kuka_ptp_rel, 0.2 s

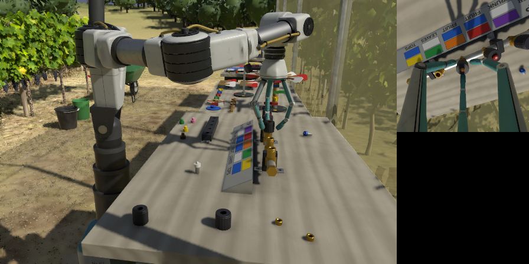R joints 92 49 -78 90 -92 100 -167, 568 -228 100, 0 0 -100, 90 45 0, 41, tips 0 -27 199, 24 13 199, -23 14 199. Torso joints 302. Base. Camera 328 -1156 387, 2 95 -31, 100 -2 0

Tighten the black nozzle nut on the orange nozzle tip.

GRIP(41.4)
